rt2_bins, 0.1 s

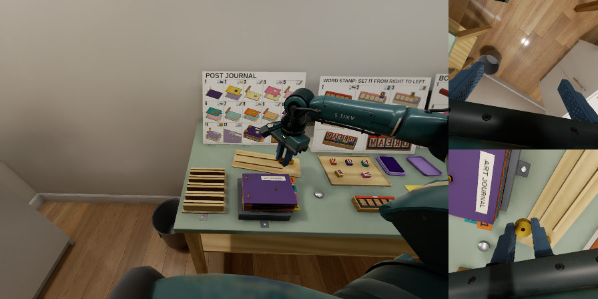R 447 -377 98, 0 0 -100, 100 10 0, 23. L 321 329 415, 0 0 -100, 0 100 0, 110. Base. Head -22 42. Camera 107 -31 543, 69 -28 -67, -37 -93 0

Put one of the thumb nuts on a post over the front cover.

0 128 133 131 128 129 143 255 128 128 128 128 128 128 0 128 128 128 128 128
